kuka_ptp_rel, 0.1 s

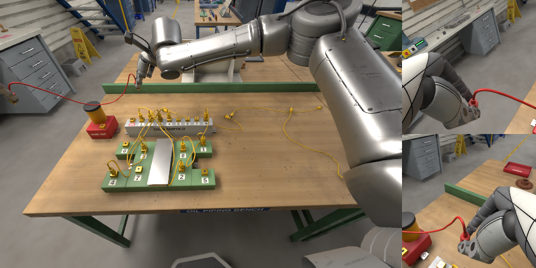R joints 103 36 -92 95 66 -40 103, 713 144 241, -7 51 -86, 99 12 0, 2, tips 16 38 134, 17 62 136, 7 49 67, -11 47 60. L joints 86 99 -78 132 57 -84 112, 593 461 293, 29 -2 -96, -60 -78 -16, 2, tips 16 -38 135, 17 -63 136, 7 -49 68, -11 -47 60. Torso joints 687. Base. Head -9 46. Camera 139 -4 537, 68 -11 -72, -15 -99 1

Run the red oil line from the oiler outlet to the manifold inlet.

R: PTP_REL {A1 -0.02, A2 0.11, A3 0.01, A4 0.10, A5 -0.04, A6 0.02, A7 0.03}
R: GRIP(0.0)
L: PTP_REL {A1 0.06, A2 -0.05, A3 0.03, A4 0.07, A5 0.02, A6 -0.14, A7 0.05}
L: GRIP(0.0)
SET_base({forward 2.4, left 2.9, turn_left 0.29})
